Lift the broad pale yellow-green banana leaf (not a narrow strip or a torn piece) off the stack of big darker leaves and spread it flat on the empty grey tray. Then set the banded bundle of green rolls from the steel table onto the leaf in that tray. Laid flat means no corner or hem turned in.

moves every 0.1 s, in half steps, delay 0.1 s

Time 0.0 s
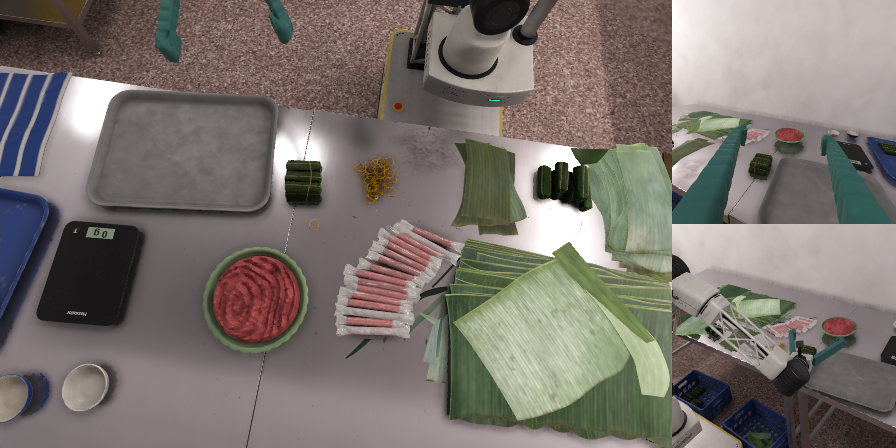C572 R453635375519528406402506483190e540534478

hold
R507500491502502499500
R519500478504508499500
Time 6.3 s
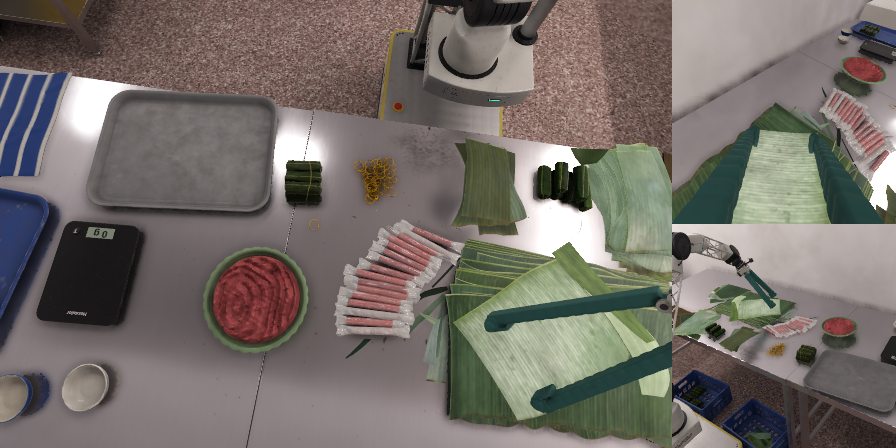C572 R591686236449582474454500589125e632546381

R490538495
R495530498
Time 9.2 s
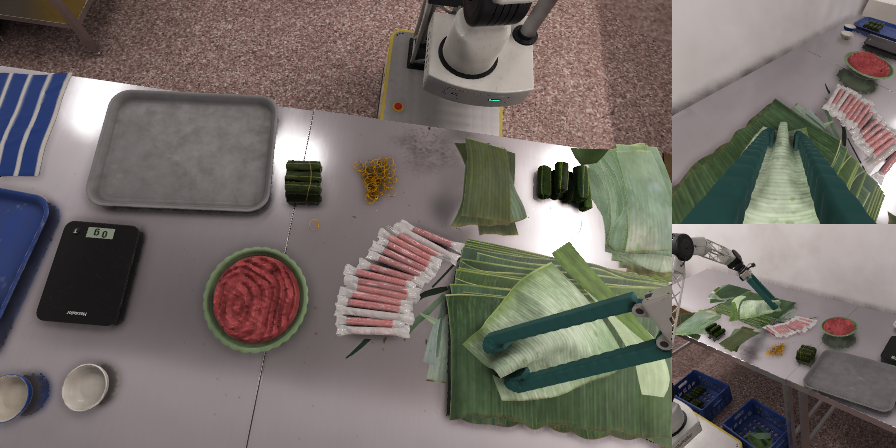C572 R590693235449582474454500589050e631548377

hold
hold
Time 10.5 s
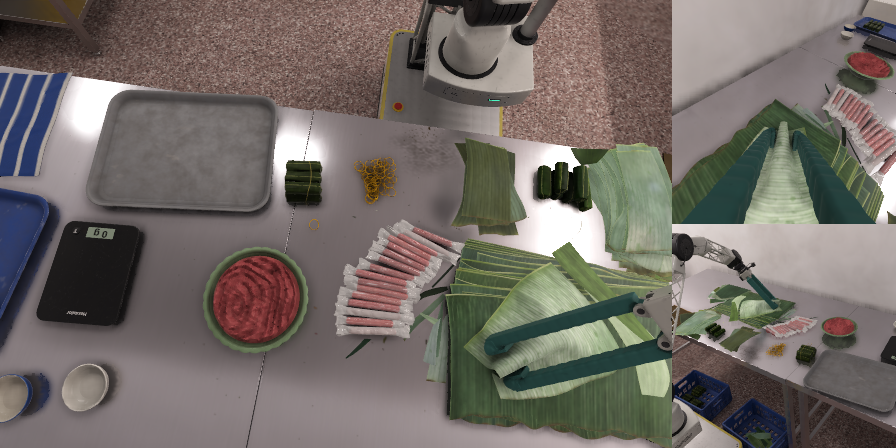C572 R590692235449582474454500589041e631548377

R500490500500500500490
R500490500500500500490
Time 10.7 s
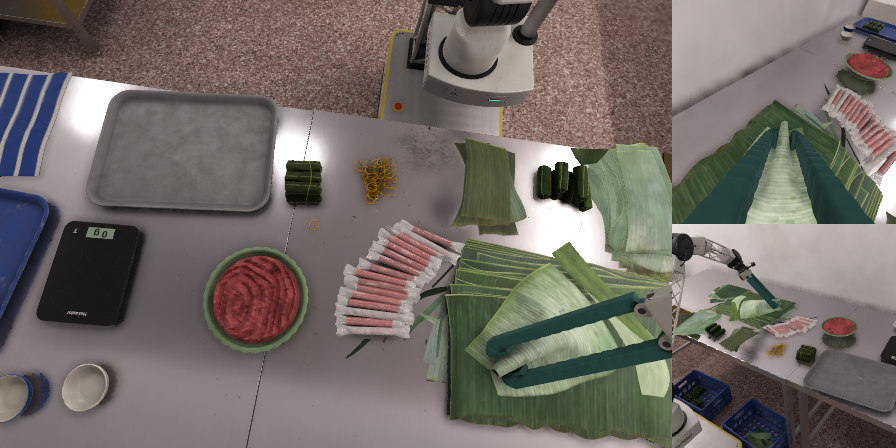C572 R589691235449582474454500589031e631548378

R500488500498500501490
R500486500500500500490
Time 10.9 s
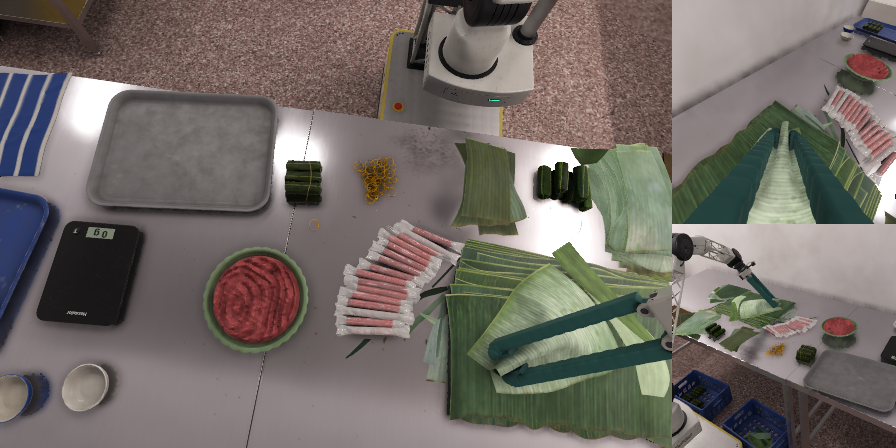C572 R590690235449582474454500589021e631548378

R500486500500500500491
R500490500500500500494
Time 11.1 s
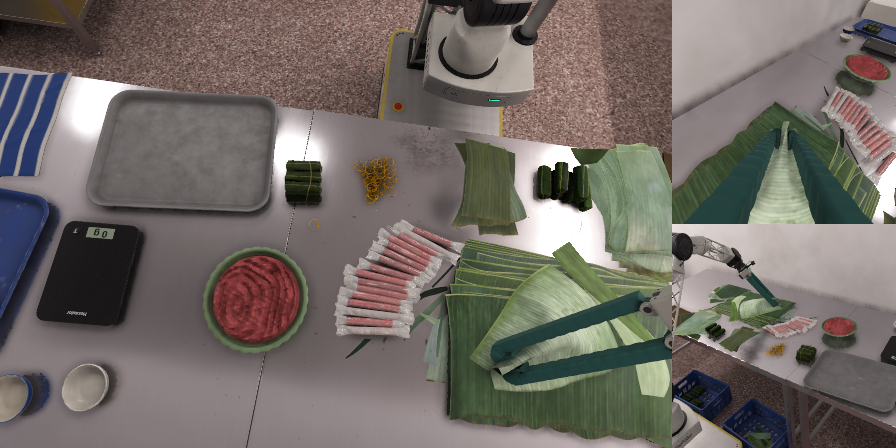C572 R590689235449582473454500589012e631547379

R500490500
R500492500
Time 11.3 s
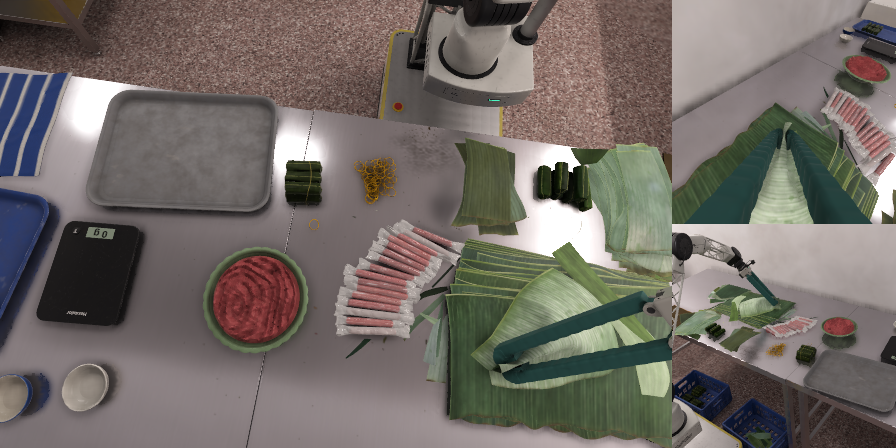C572 R590687235449582473454500589004e631547379

R498494501
R500494500
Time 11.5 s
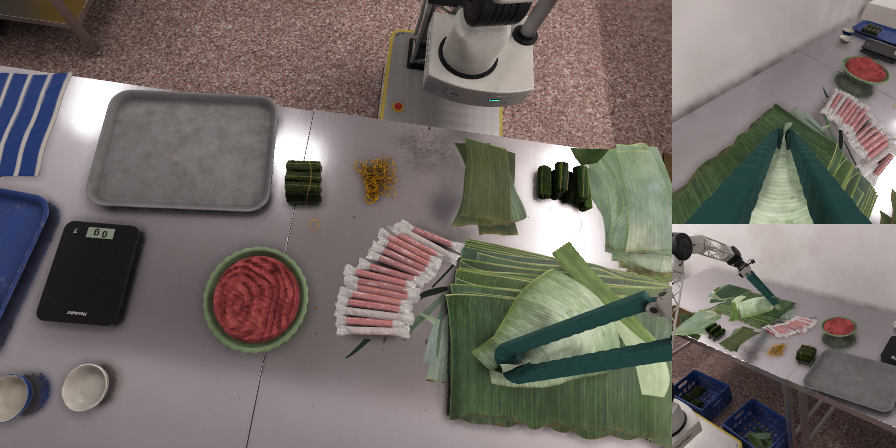C572 R590686235449582474454500589004e631547379

R500492500
R500490500
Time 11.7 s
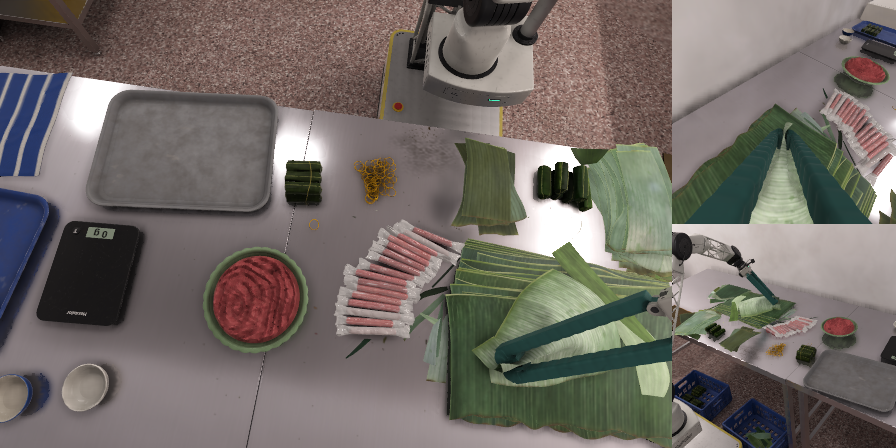C572 R589686235449582474454500589004e631547380

R500484500500500500495
R500478500
